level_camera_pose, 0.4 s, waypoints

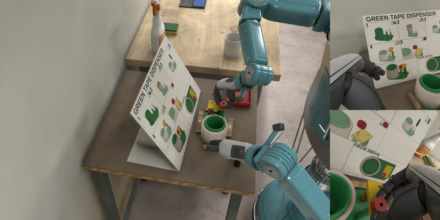R 193 884 872, 0 100 0, -66 0 75, 24, tips 16 27 125, 24 66 126, 7 67 125. L 176 812 614, 12 78 61, 98 0 -20, 96, tips 15 12 123, 21 -106 124, 4 -106 125. Base. Camera 989, -2 72 69, 100 3 0
R548721468500600500434500575024t500500500i500500500m500500500 L544703403512578561598500480096t500500500i500500500m500500500 B500500500

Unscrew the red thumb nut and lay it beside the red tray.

R548721468500600500433500575006t501516495i498488498m499492498
